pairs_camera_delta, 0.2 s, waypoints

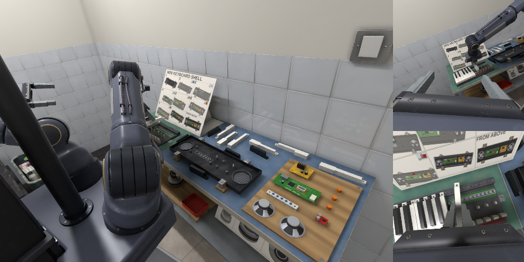R -239 -69 1079, 47 61 64, 53 38 -76, 12. L -639 -163 890, 86 -14 49, 43 72 -55, 110. Base. Camera 546, -10 -86 -51

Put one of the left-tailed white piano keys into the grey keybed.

R: position x=-18 y=+3 z=+16 rotation rx=-0.8 ry=-8.6 rz=-5.1 grip=-12 | L: position x=+0 y=+0 z=+0 rotation rx=+0.1 ry=+0.0 rz=+0.0 | base forward=+0 left=+0 turn_left=+0.0
